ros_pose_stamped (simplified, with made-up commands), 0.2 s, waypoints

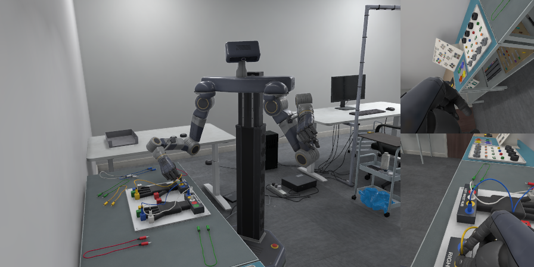R 387 -206 836, -34 42 -84, 77 63 1, 0, tips 17 38 125, 17 55 126, 6 44 70, -10 41 62, -21 40 56. L 319 447 1076, 20 61 -76, -95 31 0, 11, tips 15 -28 125, 15 -65 125, 7 -43 74, -10 -41 66, -21 -40 59. Base. Camera 1561 634 1451, -83 -50 -25, -50 86 -4
right_pose: {position: {x: 0.3869, y: -0.2055, z: 0.8362}, orientation: {x: -0.410, y: -0.868, z: -0.122, w: 0.251}}
right_gripper: {position: 0.0000}
right_thumb: {thumb_x: 0.0171, thumb_y: 0.0376, thumb_z: 0.1251}
right_index: {index_x: 0.0168, index_y: 0.0548, index_z: 0.1263}
right_middle: {middle_x: 0.0065, middle_y: 0.0439, middle_z: 0.0695}
right_ring: {ring_x: -0.0095, ring_y: 0.0409, ring_z: 0.0617}
right_little: {little_x: -0.0214, little_y: 0.0401, little_z: 0.0556}
left_pose: {position: {x: 0.3194, y: 0.4471, z: 1.0757}, orientation: {x: -0.552, y: 0.760, z: 0.201, w: 0.278}}
left_gripper: {position: 0.0113}
left_thumb: {thumb_x: 0.0151, thumb_y: -0.0278, thumb_z: 0.1247}
left_index: {index_x: 0.0154, index_y: -0.0651, index_z: 0.1253}
left_middle: {middle_x: 0.0065, middle_y: -0.0432, middle_z: 0.0745}
left_ring: {ring_x: -0.0100, ring_y: -0.0407, ring_z: 0.0658}
left_little: {little_x: -0.0211, little_y: -0.0395, little_z: 0.0595}
base: {forward: 0.0000, left: 0.0000, turn_left: 0.000}

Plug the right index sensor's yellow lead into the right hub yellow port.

right_pose: {position: {x: 0.3858, y: -0.2054, z: 0.8347}, orientation: {x: -0.411, y: -0.868, z: -0.118, w: 0.252}}
right_thumb: {thumb_x: 0.0154, thumb_y: 0.0486, thumb_z: 0.1218}
right_index: {index_x: 0.0181, index_y: 0.0446, index_z: 0.1228}
right_middle: {middle_x: 0.0066, middle_y: 0.0439, middle_z: 0.0689}
right_ring: {ring_x: -0.0097, ring_y: 0.0405, ring_z: 0.0614}
right_little: {little_x: -0.0211, little_y: 0.0401, little_z: 0.0557}
left_pose: {position: {x: 0.3204, y: 0.4468, z: 1.0757}, orientation: {x: -0.552, y: 0.760, z: 0.202, w: 0.278}}
left_gripper: {position: 0.0116}
left_thumb: {thumb_x: 0.0147, thumb_y: -0.0272, thumb_z: 0.1239}
left_index: {index_x: 0.0152, index_y: -0.0654, index_z: 0.1252}
left_middle: {middle_x: 0.0065, middle_y: -0.0432, middle_z: 0.0746}
left_ring: {ring_x: -0.0100, ring_y: -0.0408, ring_z: 0.0654}
left_little: {little_x: -0.0208, little_y: -0.0395, little_z: 0.0597}
base: {forward: -0.0001, left: 0.0000, turn_left: 0.000}
